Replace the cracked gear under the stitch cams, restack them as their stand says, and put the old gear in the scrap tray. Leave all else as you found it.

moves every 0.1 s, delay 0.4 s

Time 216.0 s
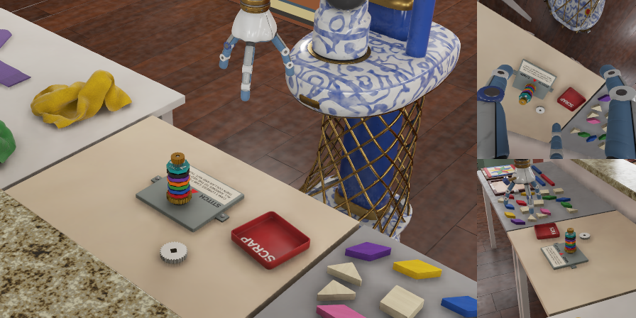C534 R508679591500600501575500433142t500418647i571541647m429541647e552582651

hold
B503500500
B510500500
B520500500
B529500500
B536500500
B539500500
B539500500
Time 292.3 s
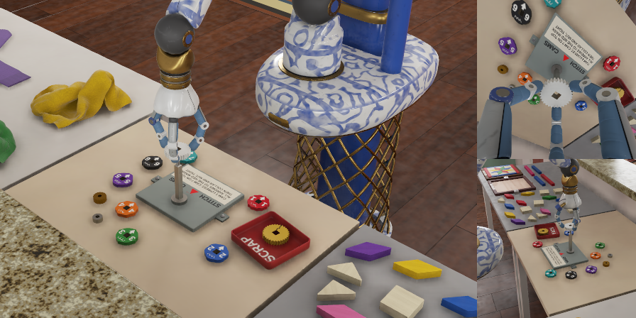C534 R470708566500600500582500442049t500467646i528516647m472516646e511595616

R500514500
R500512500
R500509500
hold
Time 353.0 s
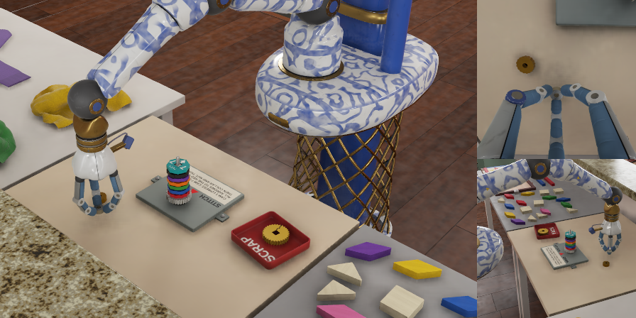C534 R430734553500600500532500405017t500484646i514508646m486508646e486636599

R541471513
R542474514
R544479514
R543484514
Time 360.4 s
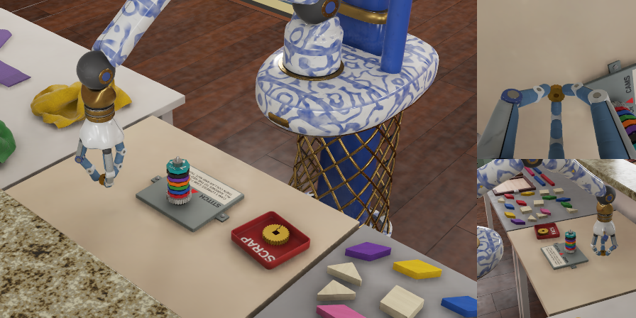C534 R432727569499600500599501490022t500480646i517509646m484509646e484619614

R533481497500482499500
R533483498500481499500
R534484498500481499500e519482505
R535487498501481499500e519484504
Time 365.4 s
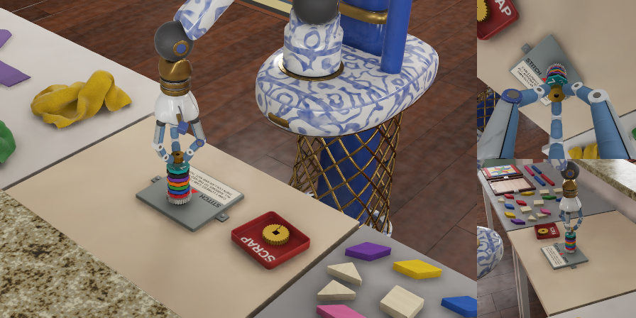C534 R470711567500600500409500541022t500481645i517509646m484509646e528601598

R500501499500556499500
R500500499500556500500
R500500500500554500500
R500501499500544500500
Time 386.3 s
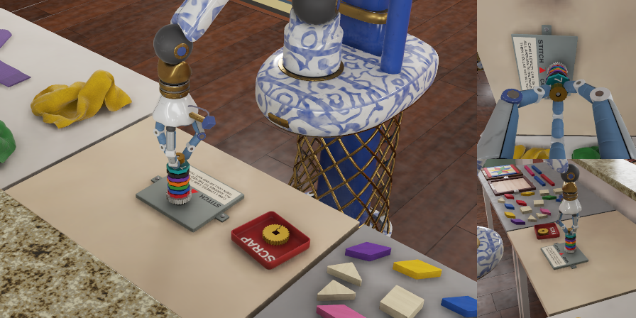C534 R469713568500600500405500468021t500482645i522508646m490509643e523599602

R501498500500506500500i461488474m519478482
R500498500500503500500t501522487i460489474m518477482
hold
Rt501522487i460491473m518476482
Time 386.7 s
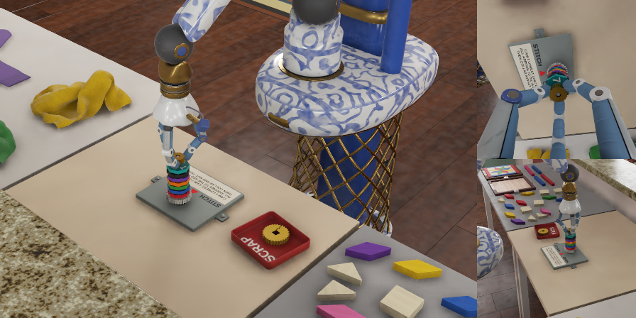C534 R470714568500600500401500485021t500482644i523506646m491511643e524599601

hold
Rt501522487i459492473m517475482
hold
R500497500t501522487i459492473m517474481
Rt501522487i459493473
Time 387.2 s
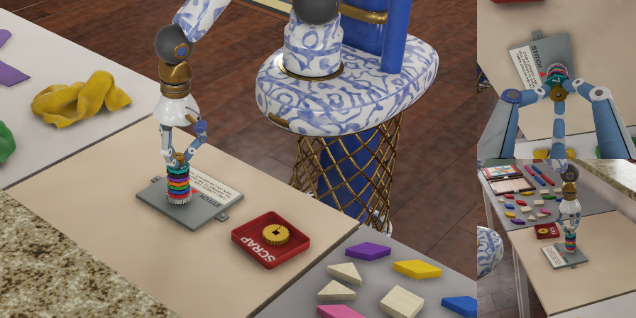C534 R470714568500600500400500491021t500482644i523506646m490512643e524599601

Rt501522487m517473481
Rt501522487i459493473
Rt501522487i458493473
R500497501500497500500t501512494i476495488m511485491
R500497501500490500500t500501500i500499500m501500500
R500498501500486500500t500499500i501500500m500501500
R501498501500485500500t500499500i501500500m499501500
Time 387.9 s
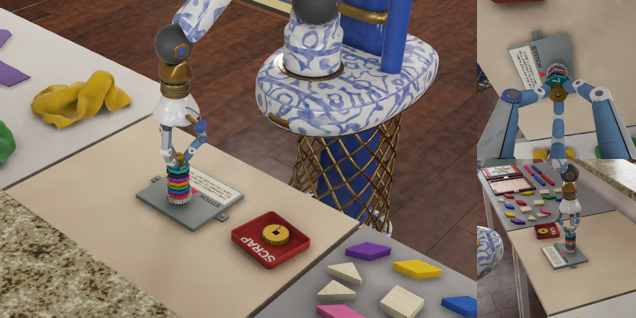C534 R470713568500600500401500490021t500482644i522507646m489511644e524599601

R501499500500488500500t500499499i501500499m498501499
R500499500500492500500t500498499i501500499m498501499
R500494500500494500500t500490501i506505500m487505501
R501484500500493500500t500489502i507508500m486504502
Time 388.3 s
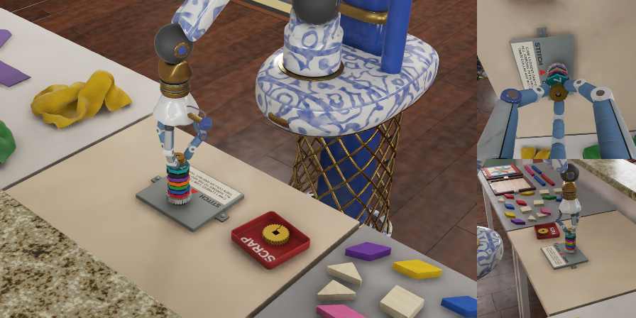C534 R470713568500600500403500477025t500480645i524508646m488512645e523599602

R501473499500489500500i504507501
R500464499500485500500t500495501i500504500m493501501
R500460499500482500500
R500459498500481500500
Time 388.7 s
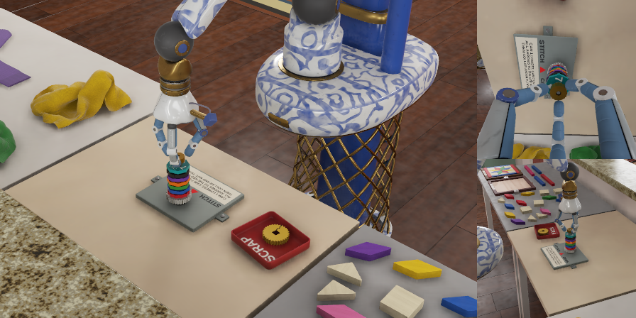C534 R470711568500600500407500462036t500475645i527511646m482515645e523598603

R500463498501483500500
R500471499501487500500
R500482499500492500500
R500492500
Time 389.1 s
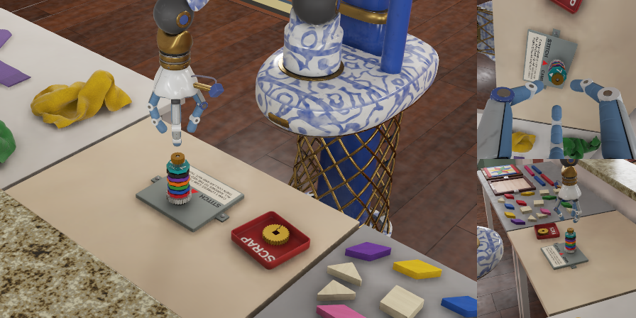C534 R470696567500600500419500442049t500468646i529517646m472516646e525592610

hold
R500500500
hold
hold
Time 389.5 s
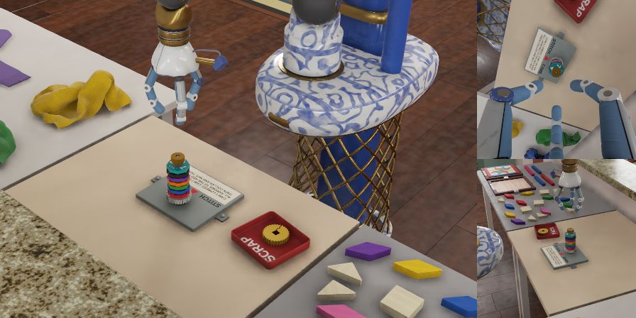C534 R470685567500600500430500429050t500467646i529517646m472516646e527589615

hold
R500501500
R500502500
hold
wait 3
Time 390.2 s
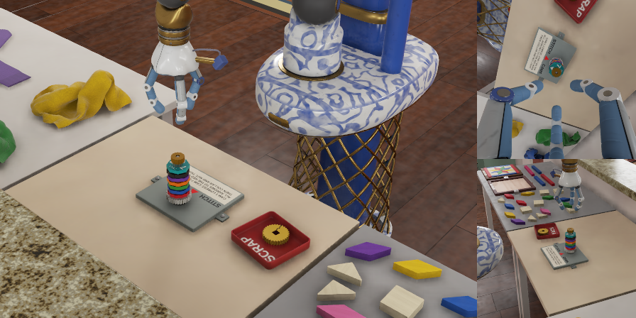C534 R470685567500600500429500429050t500467646i529517646m472516646e527589615

hold
hold
hold
hold
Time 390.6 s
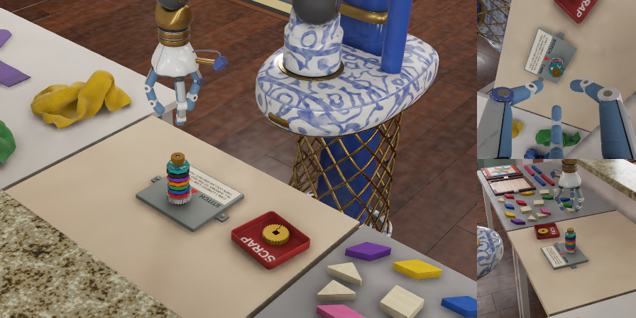C534 R470686567500600500429500429050t500467646i529517646m472516646e527589615

hold
hold
hold
hold
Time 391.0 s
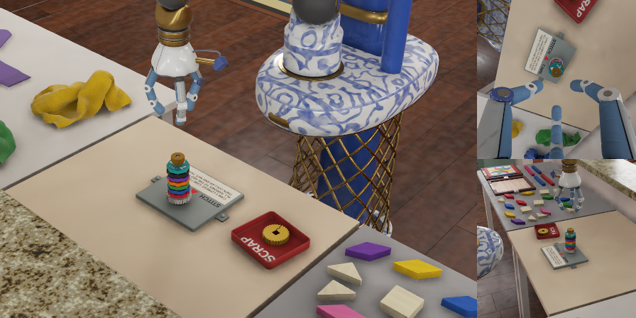C534 R470686567500600500429500429050t500467646i529517646m472516646e527589615

done
